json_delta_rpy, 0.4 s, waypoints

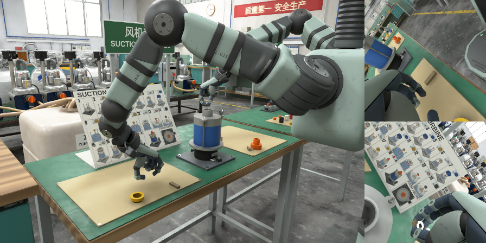R 554 -50 205, 3 0 -100, 97 24 3, 6, tips 13 30 103, 20 48 105, 5 48 105, -8 36 47. L 414 351 57, 0 0 -100, 4 100 0, 15, tips 14 -20 90, 14 -59 92, 6 -37 63, -8 -34 55. Base. Camera -164 769 416, 70 -67 -26, -69 -73 1

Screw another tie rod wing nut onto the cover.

{"right": {"position": {"x": -1.3, "y": 55.0, "z": 0.3}, "rotation": {"roll": 0.3, "pitch": -0.1, "yaw": 3.6}, "grip": 0.00, "thumb": {"thumb_x": 1.7, "thumb_y": 16.5, "thumb_z": -6.4}, "index": {"index_x": -2.4, "index_y": -8.5, "index_z": -3.7}, "middle": {"middle_x": 0.1, "middle_y": -8.6, "middle_z": -4.7}, "ring": {"ring_x": 0.0, "ring_y": 0.0, "ring_z": -0.1}}, "left": {"position": {"x": 0.0, "y": 0.3, "z": -0.2}, "thumb": {"thumb_x": 0.1, "thumb_y": 0.1, "thumb_z": 0.1}, "index": {"index_x": 0.0, "index_y": -0.3, "index_z": -0.1}, "middle": {"middle_x": 0.0, "middle_y": 0.0, "middle_z": -0.3}, "ring": {"ring_x": 0.0, "ring_y": 0.0, "ring_z": 0.1}}, "base": {"forward": 0.0, "left": -0.1, "turn_left": 0.0}}
